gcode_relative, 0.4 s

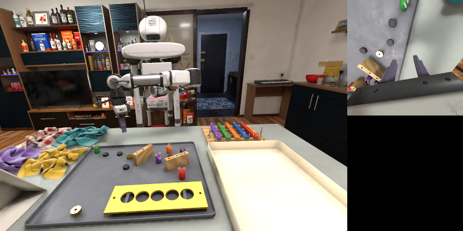R 581 -235 116, 0 1 -100, -97 -24 0, 44. Base. Camera 1324 -146 411, -92 21 -33, 23 97 -4

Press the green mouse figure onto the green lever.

G91 G1 X4.9 Y-98.0 Z-7.1 A0.1 B-0.1 C-14.1 S43.7
